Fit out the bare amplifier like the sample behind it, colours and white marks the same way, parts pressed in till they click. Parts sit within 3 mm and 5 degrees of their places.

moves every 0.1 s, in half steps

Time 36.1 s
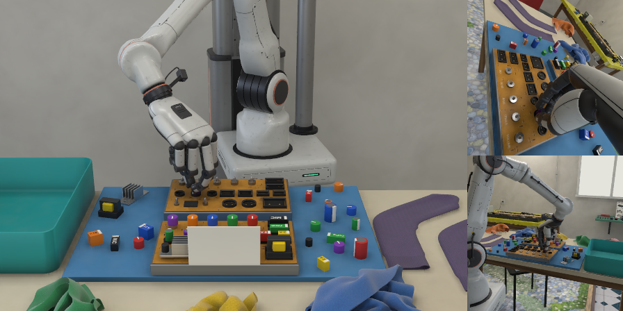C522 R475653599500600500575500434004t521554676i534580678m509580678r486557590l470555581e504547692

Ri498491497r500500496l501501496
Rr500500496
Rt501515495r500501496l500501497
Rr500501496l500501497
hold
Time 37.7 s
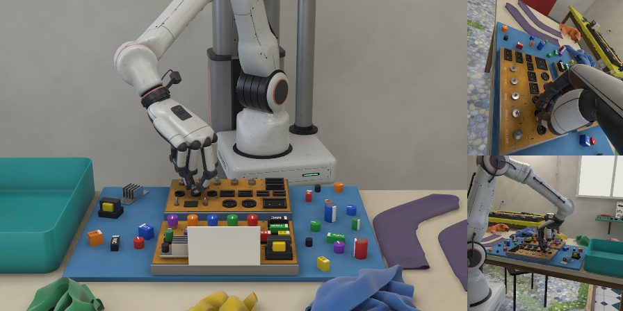C522 R475654599500600499581499442002t521555676i534578678m508579677r486561579l469559572e502548689

R502524502
hold
hold
R502528502
R502530504
hold
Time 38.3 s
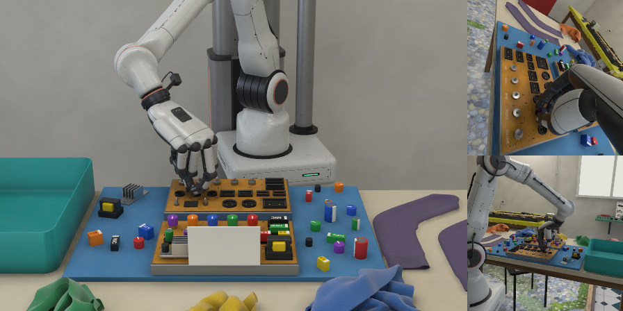C522 R475655599500600499581499442002t521555676i534577677m508577676r486561579l469559572e502548689

hold
R502524502
hold
R502522504t503524491i497490496
R502510504t502517494i498494497m500495498r500499502l501499502
R502498502t501503498i499502499m501503500r500499506l501499505
R504498502t500493501i499508501m501508502r500497512l502496509
R504498502t500491501i499508501m501508502l501497509
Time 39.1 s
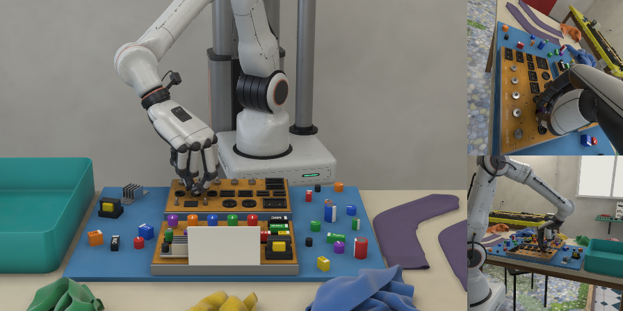C522 R475655599500600500581500442007t521553676i534581677m508581676r486559586l470557577e502548689

Rt500491501i499507501m501508502
Rt500496500i500502500m500504501r500500503
R500496500m500501500r500499502l500500502
R500494500t500501500m500499500
R500486502
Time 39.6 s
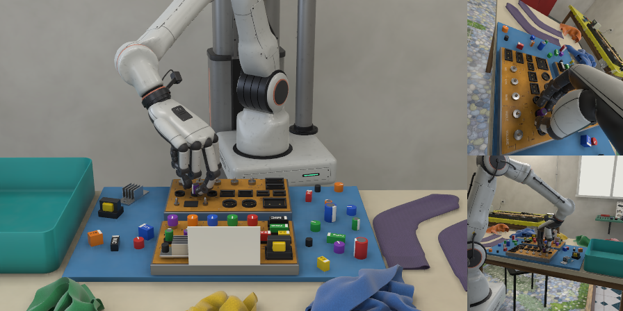C522 R475654599500600500581500442020t521546677i534587678m509588678r486557593l470555584e502548689

R500480502500502500500m500499500
R502484498500512500500
R506492496500518500500
R506496498500512500500
hold
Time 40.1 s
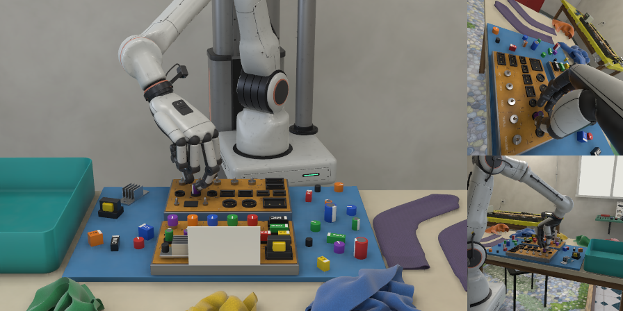C522 R476651598500600500576500435019t521546677i534587678m509587678r486557594l470555585e504546692

R500500502500502500500
hold
hold
Rt500503500i500497500m500497500
R502502500t500505500i500495500m500494500
Rt500505500i500495500
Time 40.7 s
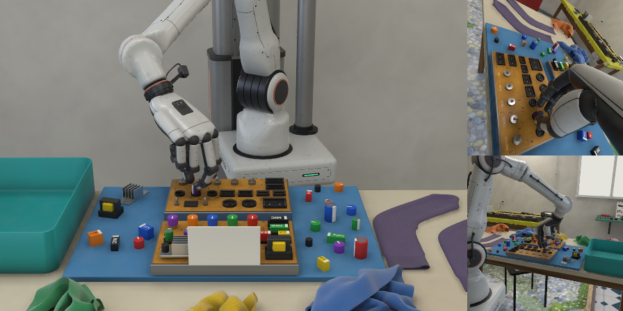C522 R476651598500600500575500434014t521549677i534584678m509584678r486557594l470555585e504546692

R500504502t500505500i500495500m500494500
R500510502t499500500i500495500m500494500
R502516500t500499500i500495500m500494500
R502516500i500495500m500499500
R500512502t501505499i500499500m500498499
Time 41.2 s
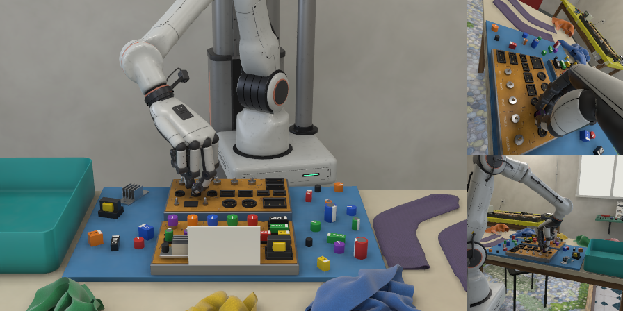C522 R476654598500600501575500434008t521548677i534577678m509577679r486557594l470555585e504547691

R500506502t501510498i499499499m500498498r500501499l500501499
Rt501513497i499498499m500495498r500500496l501501496
Rt501513496i499496498
Ri499495498m499494498r500500496l501501496
Rr500500496l501501496
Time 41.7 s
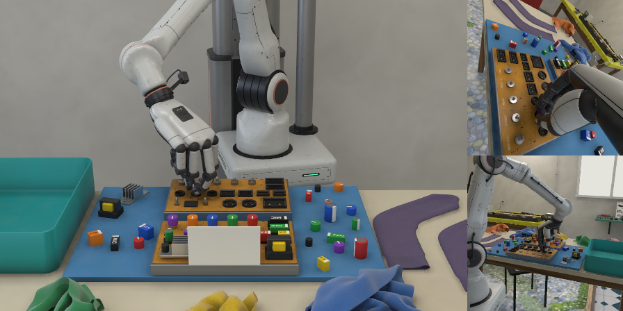C522 R476655598500600500575500434006t521551677i534577678m509577678r486557590l470556581e504547691

R502506502r500500496
R500508502t501511497r500501496l500501497
R500508502m500495498r500501496l500501497
hold
Rr499501496l500501497
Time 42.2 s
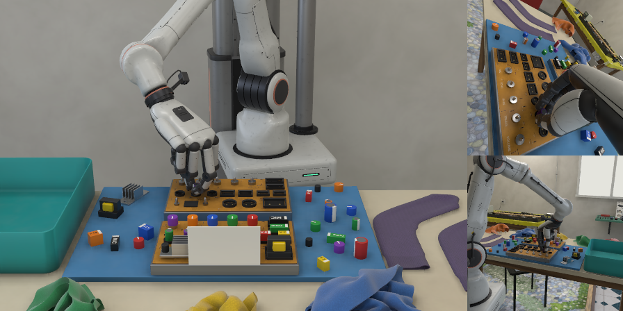C522 R476655598500600500575500434005t521550677i534577678m509577678r486558583l470558575e504547691

R500508502
hold
R500512502r500502498l500501498
R500516502
hold
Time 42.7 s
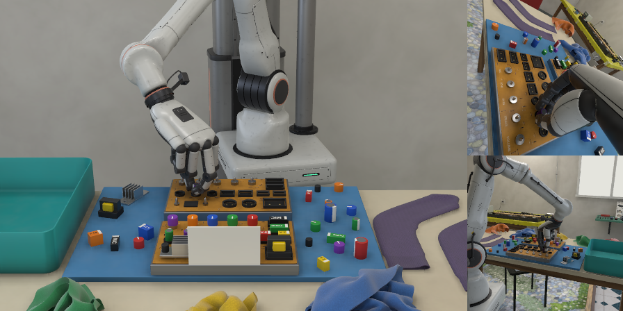C522 R476655598500600500575500434005t521550677i534576678m509577677r486560580l469560572e504547691

hold
R500518502
R500522502
R500522502
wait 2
R498526502
R498528502
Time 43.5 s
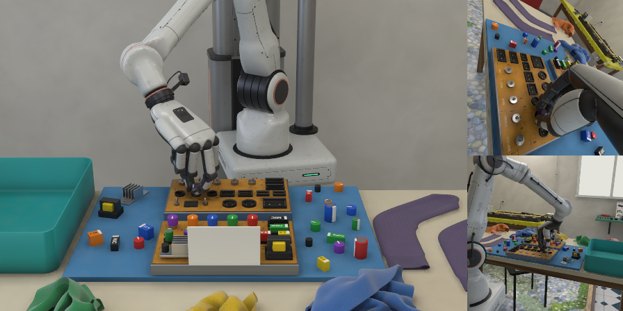C522 R476655598500600499575499434006t521549677i533576677m509576676r486560579l469560572e503547691

R498528502
hold
hold
R498500504t501507498i500499500m500498500
R498478504t500501500i500501500m500500501
R500474500t500498500m500500499
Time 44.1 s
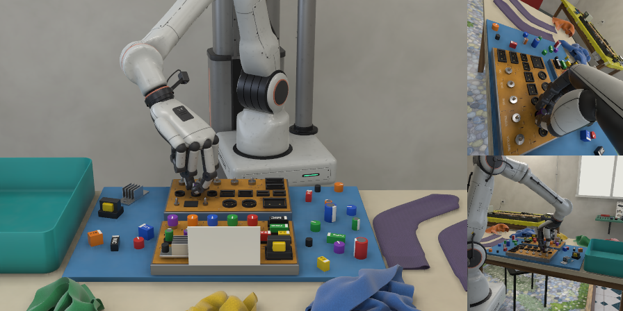C522 R476654598500600500575500434007t521549677i534577678m509577677r486560579l469560572e504547692

R500478500t500498500i500501499m500501499
Rt500497500i500502500m500502499
Rt500497500i500503500m500503500
Rt500496500i500504500m500504500
Rt500499499i500505500m500505500r500499502l501498503
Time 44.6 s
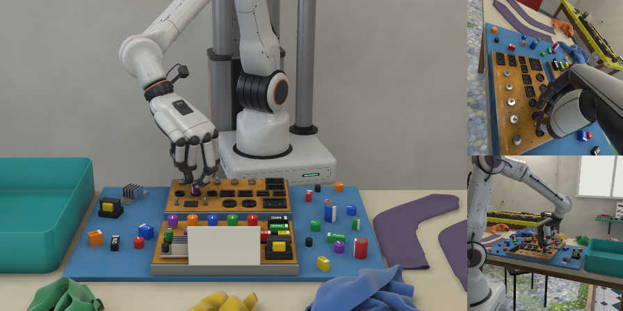C522 R476651598500600500575500434015t521544677i534580677m509580676r486560579l469560572e504546692

Rt500502500i500505501m500505501r500499505l500498505
Rt500503500r500499505l501497508
Rt500505500i500499501m500500502r500498512l501497510
Rt500508499i500495500m500497501l501498508
R500500502i500494500m500496501
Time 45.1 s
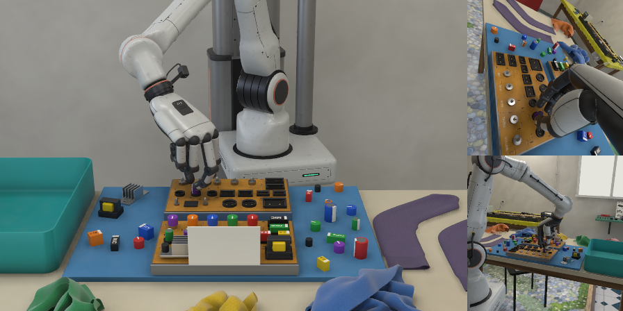C522 R476651598500600500575500434013t521549677i534583678m509583678r486557592l470555583e504546692

R500502502t500506500i500494500m500494500
R500504502t500504500i500494500m500494500
R502510500t500498500i500494499m500494499
R502518500t500502499i500498499m500499499
R502520502t501506498i499499499m500499499r500500499l501500498
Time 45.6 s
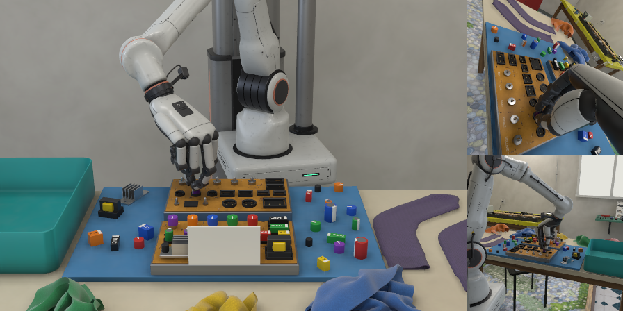C522 R476652598500600500575500434004t521550677i534574678m509576678r486557594l470555585e504546692

R500520502t501510497r500500496l501500496
Rt501512497m500498499
Rt501512497i499497499m500497499r500500496l501501496
R502504502t502512497i499495498m500496498r500500496l501501496
hold
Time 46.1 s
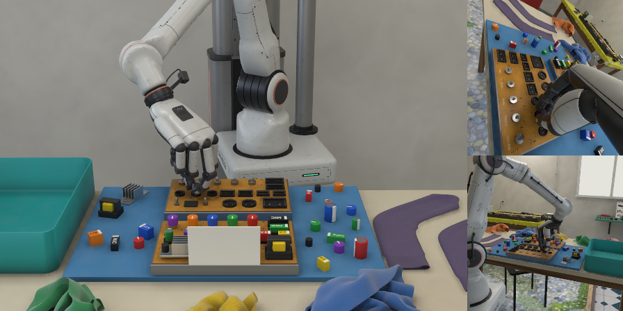C522 R476654598500600500575500434005t521552677i534577678m509578678r486557588l470556579e504547691

R502504500t502512497m499495498r500501496l500501497
R502508500r500501496l500501497
R502510502
Ri499496499m500497499r499501496l500501497
R502508500
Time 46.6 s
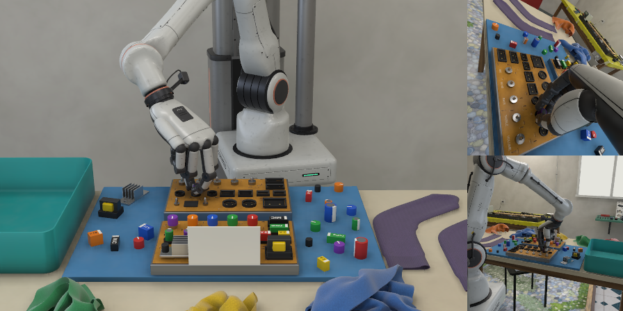C522 R476655598500600500575500434005t521551677i534576678m508577678r486558583l470558575e504547691

hold
Rt501513496r500502498l500501498
hold
R502512500
R502516500r499502499
hold
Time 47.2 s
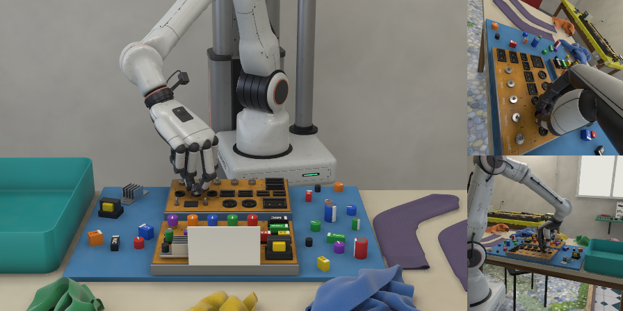C522 R476655598500600500575500434004t521551677i534576678m508577677r486560579l469559572e503547691

Rm500496498
hold
hold
R502518502
R502520502
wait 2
R500522502
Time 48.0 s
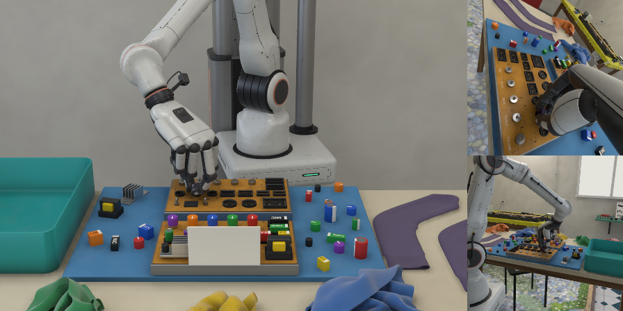C522 R476655598500600500575500434005t521550677i534575678m508577675r485561579l469559572e503547691

R500526502
hold
hold
R500502502t501510498i499497499m500498501
R500482502t500503499i500499499m500499500
R502478502t500499500i500500499m500500499
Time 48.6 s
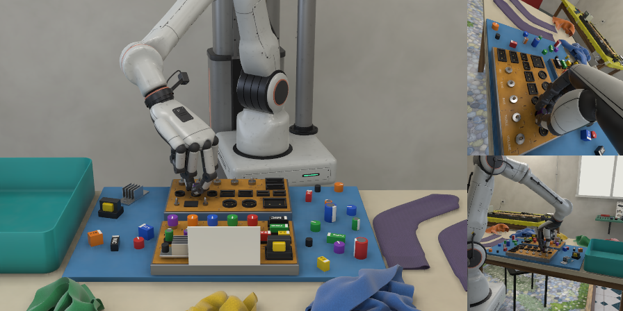C522 R476654598500600500575500434006t521550677i534576678m509577677r485561579l469559572e504547691

R502480502t500498500i500501500m500500499
R500488500t500498500i500502500m500502499
R500492500t500498499i500502500
R500494500t500495499i500507500m500507500r500499502l500499502
R500494500i499510500m500509502
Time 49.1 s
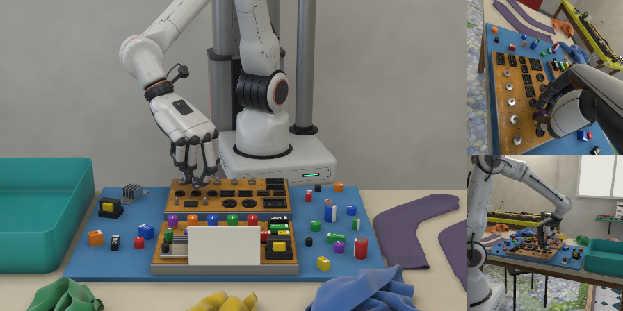C522 R476651598500600500575500434013t521546677i534580678m509580675r485561580l469559572e505546692

Rt500498500r500497509l500499506
Ri500504500m500503502r500498506l502496506
Rt501502500r501496506l501498508
Rr500498505
Rl500501504
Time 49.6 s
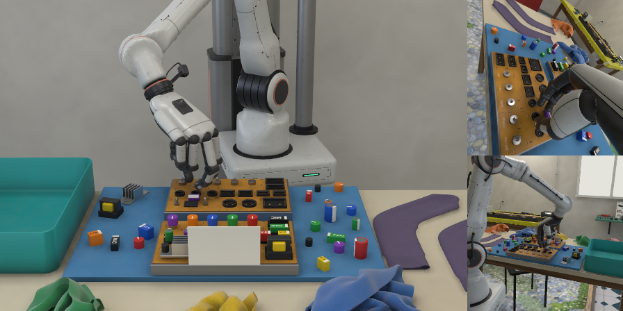C522 R476651598500600500575500434021t521545677i534588678m509587678r486556589l469556582e505546692

Rr500500503l501500503
Rm500501500r500501502
Rr500501502
Rr500501502
hold
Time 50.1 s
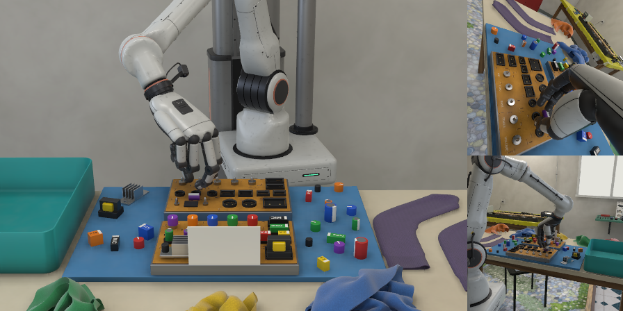C522 R476651598500600500575500434021t521545676i534588678m509588678r486557593l470556585e505546692

R502496502
R502494502
R500492502
R500492500
R500492500
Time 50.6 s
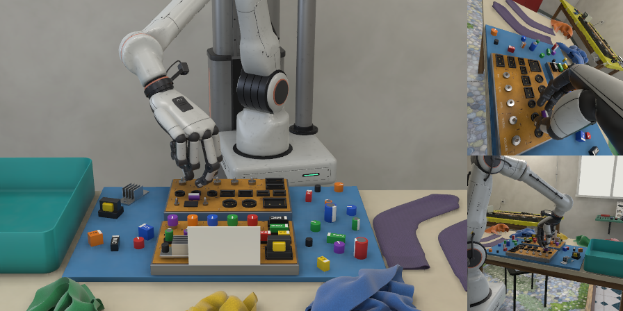C522 R476649598500600500575500434021t521545676i534588678m509588678r486557594l470556585e505546693

hold
R500496502
hold
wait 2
Rt500497501i500504502m500498499
Rt499484503i498520504m499488491
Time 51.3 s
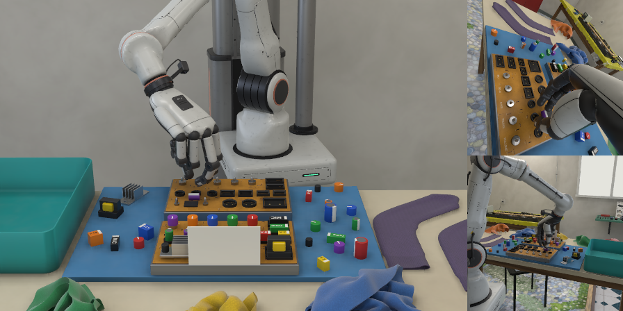C522 R476649598500600500575500434024t521544677i534590679m509587677r486557594l470556585e505546693

Rt499462503i494541503m499474464
Rt501453500i490547499m500477444
Rt501455496i492540495m501491445
Ri493521494m501500467
Rm501500486
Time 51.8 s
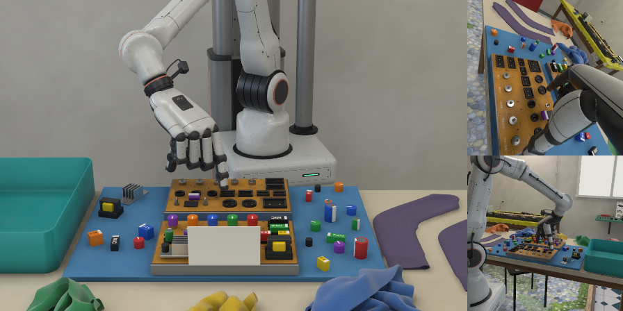C522 R476649598500600500575500434098t522486676i523647677m508563610r486557594l470556585e505546693

Ri498503499m500498494
Rm500499497
R500500500500496500500t500507501i500490502
R500500494500484500500t500513502i500488502
R500498488500470500500t500517501i500489501
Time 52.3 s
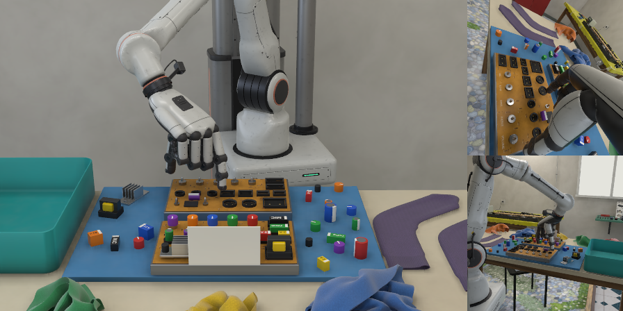C522 R476649597500600500581500441085t522494677i522638678m509562606r486557594l470556585e504547691

R499500482500454500500t500513500i500490500
R499500478500442500500t500511500i500488500
R497502476502440500500t500511500i500488500
R497506478502446500500t499514500i499488500
R499510484502458498500i499488500
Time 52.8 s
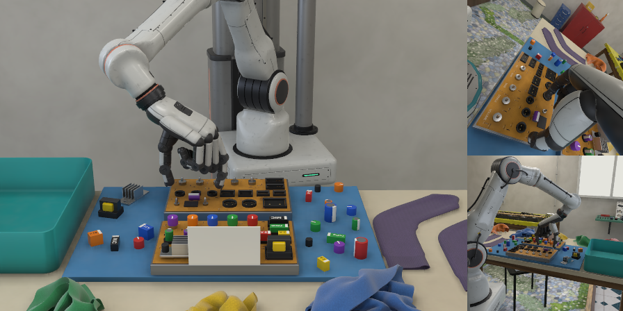C522 R475649591500600499599500488055t521515677i521620678m509562606r486557594l470556585e495554675

R500512490502474498500t500509498i500488495
R500508496502488500500t500508492i500488487
Rt501510485i502488479
Ri502490484
R502498502i502490491
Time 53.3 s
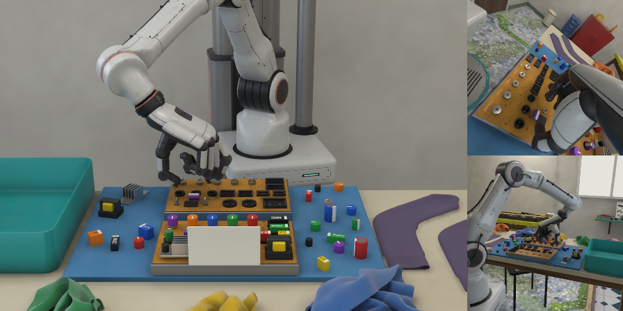C522 R475651590500600500600500497031t522529662i523600657m509562606r486557594l470556585e494557670

Rt502506491i501497498
Ri501495500
Rt501508496i500500501
Rt499499503i500497499m500500499r500500499l500500499
Rt500499500i500498500m500501500r499500500l500499500
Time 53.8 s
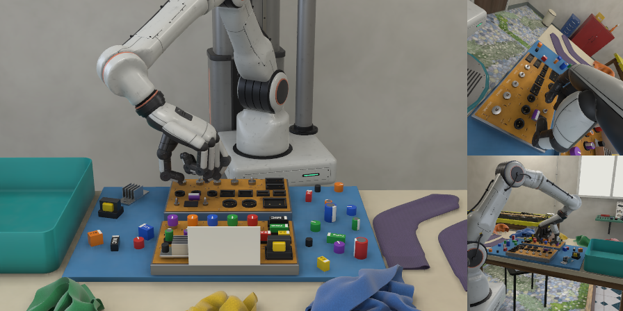C522 R475651590500600500600500497023t523534657i524595656m509562605r486557593l470556584e494557670

Rt500500498i500498500l501500500
Rr500500501
Rt501505499
Rt500503499i500498499r500501500
R500502502t500503500i500500499
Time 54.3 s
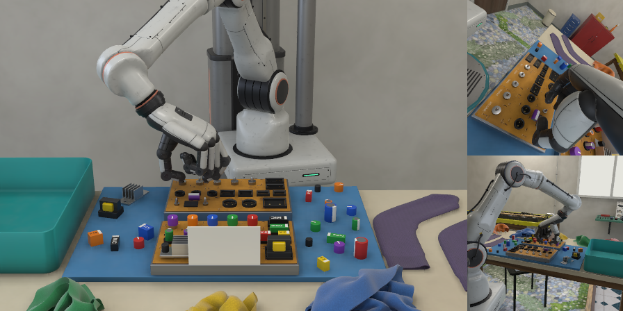C522 R475651590500600500600500497019t524538654i524594656m509562605r486557594l470556585e494557670

R500510502i500498499r500500499
R500530502t500503499i500496499m500500497r500500497l500500498
R500544500t501505498i501494498m500499495r500500496l500500496
R500538500t501500500i500501500m500500501r500500501l500500501
R500526502t500498501m500500503
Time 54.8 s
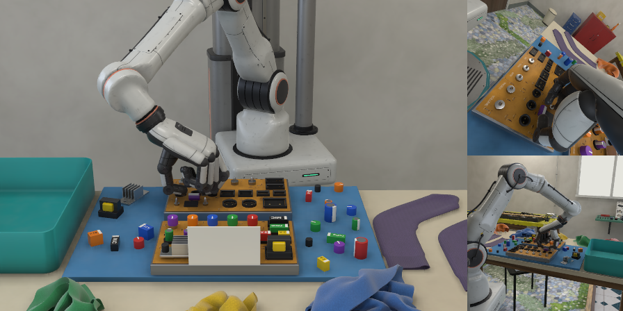C522 R475660590500600501600500497014t525541653i525591655m509562603r486557592l470556583e492558668

Ri499504502
R502502502
R502498502
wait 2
Rt500503500i500499499
R500500502t500507500i500494500
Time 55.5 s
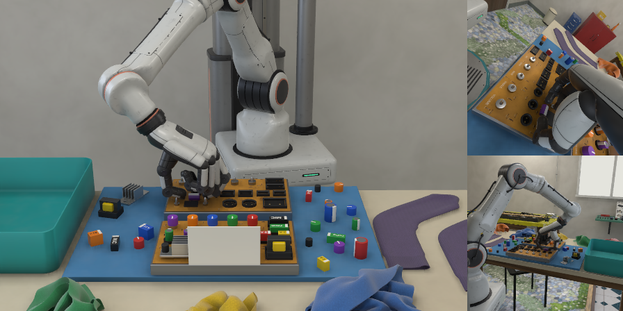C522 R475661590500600500600500497018t524539654i524594657m509562605r486557594l470556585e492558668

hold
Rt500504500i500495500
R500500500i501494499
hold
Rt500497500i500498499r500500499l500500499
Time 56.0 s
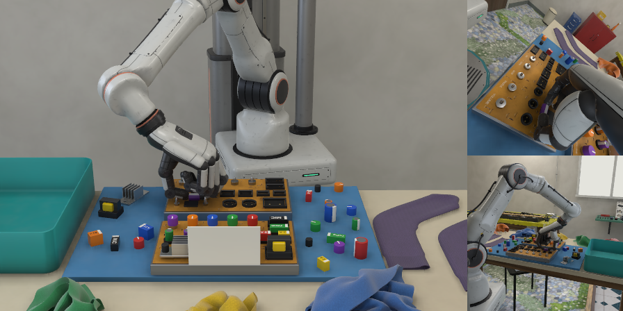C522 R475661590500600500600500497009t524545655i525587657m509562605r486557594l470556585e492559668

Rt500501498i500498498m500500496r500500496l500500497
Rl501500496
R502498502t501504498i501497499m500500495r500500496l501501496
Rt501504500m500500495r500500496l501501496
R500492502t501503500i500497500r500500496
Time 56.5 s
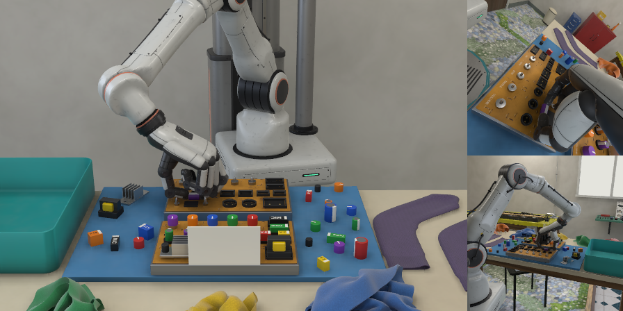C522 R475661590500600500600500497008t524545653i526586656m509562599r486557589l470557580e492559668

R502484502m500500496r500501496l500501497
R510474504500510500500t500503499i500496499m500500496r500501496l500501497
R522472505500524500500m500500496l500501497
R540480509500542500500t500504499m500501496r499501497l500501497
R556492510498556500500
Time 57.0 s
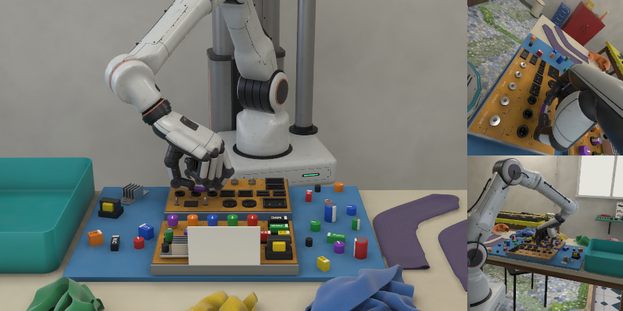C522 R480656591500600501598500478008t524545654i525586657m509562593r486558583l469558575e496554675

R562498512498562500500r499502498
R562498514498564500500
R560496514498564500500
R560496512496564500500
R562498512496564500500
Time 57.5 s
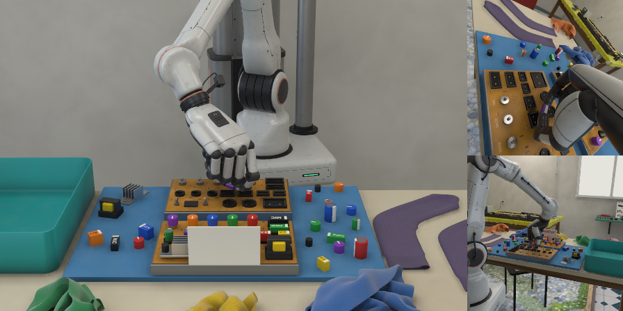C522 R497656594500600502567501426008t524545654i525586657m509563592r485560582l469559574e511545696

R560498512496560500500
R552498510498554502500
R546500510498548502500
R538500509498540500500
R534498507498534500500
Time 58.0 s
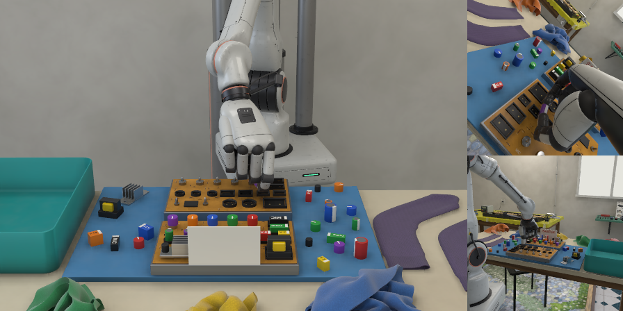C522 R510656596501600501524501403008t524545654i525586657m509563592r485560582l469559574e519544715

R530498505498530502500
R526498505498526502500
R524498503498524500500
R522498503500522500500
R522500503500522500500
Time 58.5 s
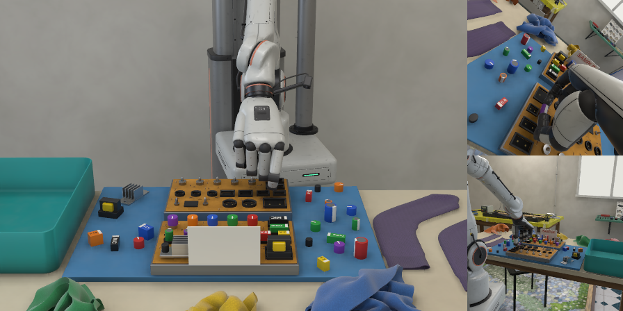C522 R517656597500600500498500400008t524545654i525586657m509563592r485560581l469559574e518544722

R522500503500524500500
R524500505500524500500
R526498505500526500500
R528498505500530500500
R532500503500536500500
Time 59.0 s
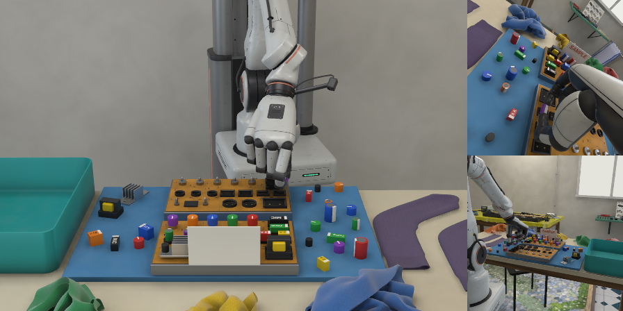C522 R525656598500600500473500404008t524545654i525586657m509563592r485560581l469559574e516545723

R536500505500540500500
R544500507502548500500
R554498508502558500500
R560500508502562500500
R560502508502564500500
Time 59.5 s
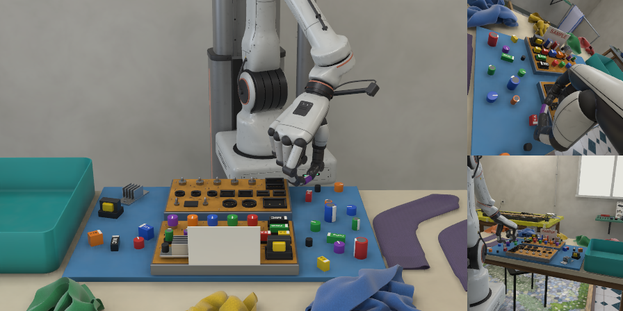C522 R538655600500600499431499428008t524545654i525586657m509563592r485560581l469559574e517544711

R560502510502564500500
R560502510504562500500
R560506510504562498500
R560510512504562498500
R558520512504560498500
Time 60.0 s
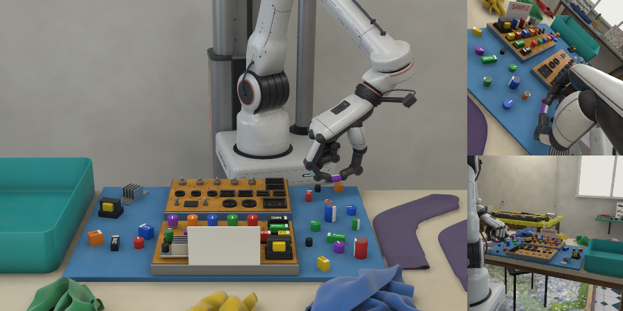C522 R554656602499600498402498481008t524545654i525586657m509563592r485560581l469559574e532547691

R550532508504552498500
R532540507504536498500
R514538506504518496500
R504524504
R500508502
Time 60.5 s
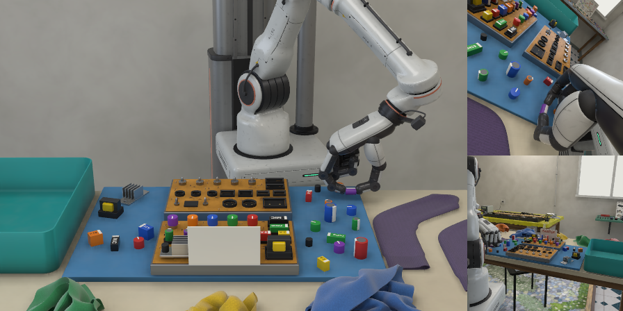C522 R562665604499600499400499510008t524545654i525586657m509563592r485560581l469559574e541552679

hold
hold
hold
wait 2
R496498500
hold
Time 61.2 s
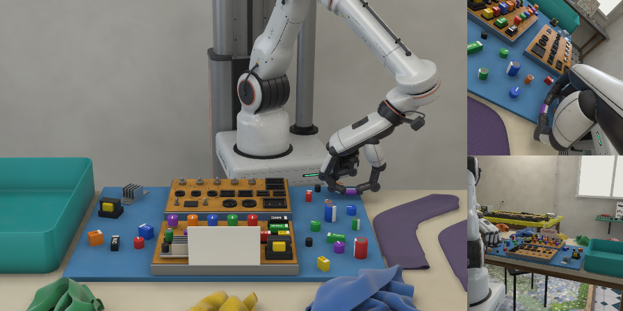C522 R562665604500600500400500509008t524545654i525586657m509563592r485560581l469559574e541552680

hold
hold
R498506502500506500500
R498512500500510500500
R498512500
R498506502
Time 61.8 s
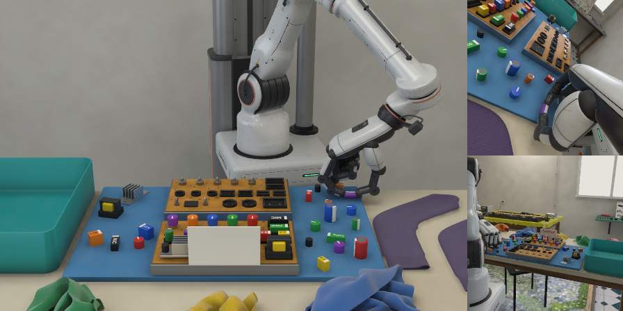C522 R562667604500600500401500514008t524545654i525586657m509563592r485560581l469559574e542553678

R498502502
hold
hold
R498498502t500502499i500498499
Rt500501500i500500501
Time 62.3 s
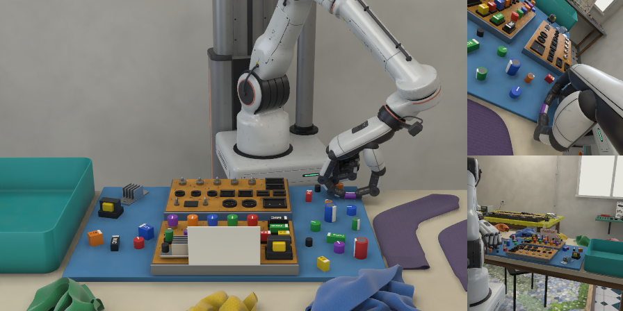C522 R562667604500600500401500514008t524545654i525586657m509563592r485560581l469559574e542553678

R498498502t500499500i500501500
Rt500498500i500502500
R498498502t500497500i500502499
R498494502t500497500i500503500
R498480502t500496500i499505500m500499505r500498503l500499502
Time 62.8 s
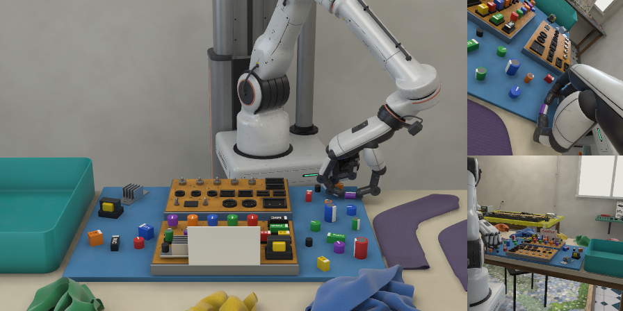C522 R562667604500600500401500514013t524542654i525589657m509563592r485560581l469559574e542553678

R498464500t500498500m500500508r500498506
R498450500m500499510r500499505l501496505
R498444502m500500508r500500503l502497505
R498454502m500500505r500500503l502498505
R498468500m500500503r500500503
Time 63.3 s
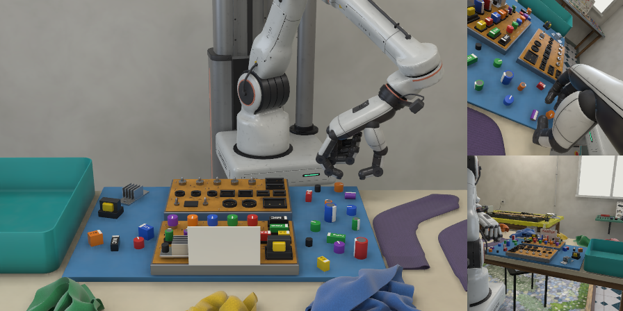C522 R562654604500600499401500514017t524540654i524594657m509562603r486558588l470555580e539551682

R498486500r500500503l500500503
Rr500500503
Rr500500503l500500502
Rl500501502
R498498500502498500500t500502500i500496499r500499502
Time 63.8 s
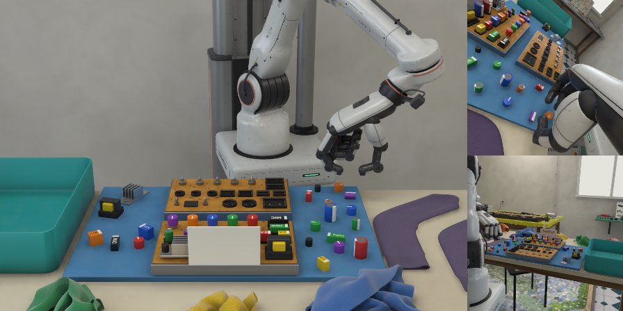C522 R562653604500600500401500514017t524540654i524594657m509561605r486558593l470555584e539551682

R496498498508488500500i500497499r500499501l501501500
R496500498514476500500t500503499i501496498m500500496r500500496l501501497
R496500496522462499500t500499500i500499500m500500501r500500501l501500500
R496500494530450501500t500501500i500498500m500501500r500500499l500500499
R498500492532446505500t500500501i500500501m500500503r500500502l500500502
